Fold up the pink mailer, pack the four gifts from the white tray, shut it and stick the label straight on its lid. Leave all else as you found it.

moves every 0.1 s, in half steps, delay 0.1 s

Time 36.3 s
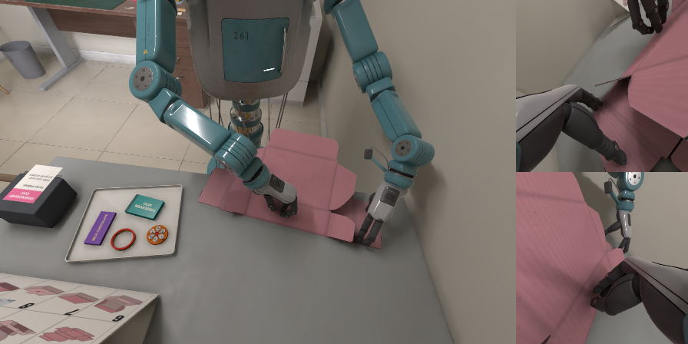C550 R520638334503600499597497476009t515534624i521558628m504559625e441582383 L580644327500600497546502589093t515507625i521399626m504399625e588584418

hold
Ri503526499 Lt502494501
Ri503523501
hold
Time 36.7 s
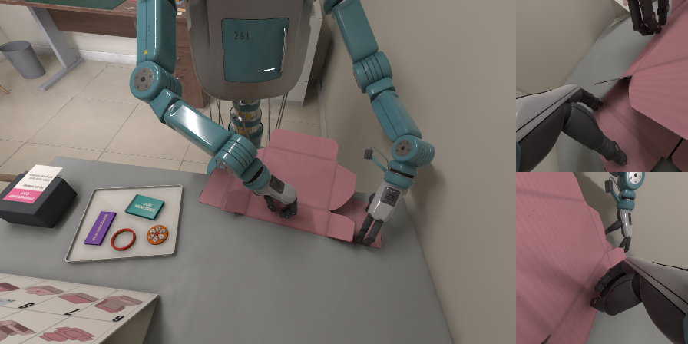C550 R520639334502600499597497475011t515534624i521562624m504559625e442582383 L580644327500600497546502589093t515507624i521399626m504399625e588584418

Ri503519503
Ri503519504
Ri503518504
Ri503518505
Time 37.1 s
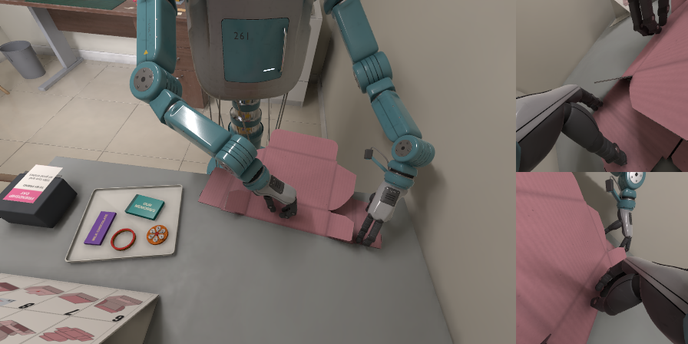C550 R520639334502600499597497475012t515534624i521563623m504559625e442582383 L581644327500600497546502589094t515508624i521399626m504399625e588584418

Ri503517505 Lm501509502
Ri502516505
hold
R502536510
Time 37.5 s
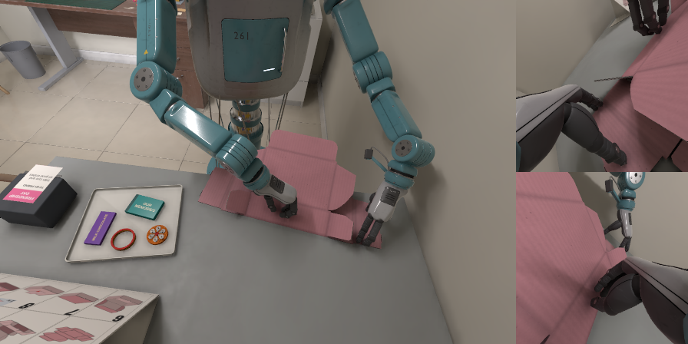C550 R520639334502600499597497475011t515534624i521561625m504559625e442582383 L581644327500600497546502589093t515507624i521399626m504399625e588584418

R502538510 Lm500509501
R500540511
hold
hold
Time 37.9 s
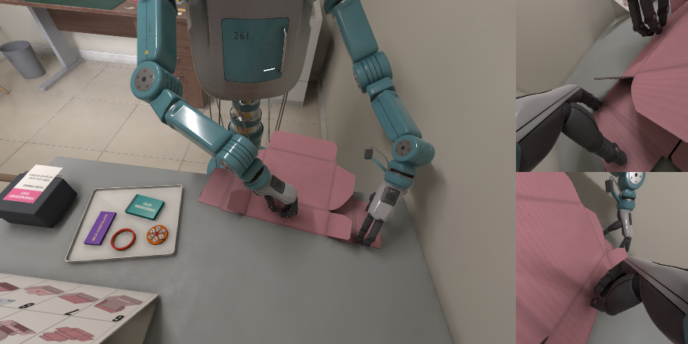C550 R521639334503600499597497475010t515534624i521559625m504559625e442582383 L581644327500600497546502589093t515507624i521399626m504399625e588584418

hold
R500540511
Lm501508501
hold
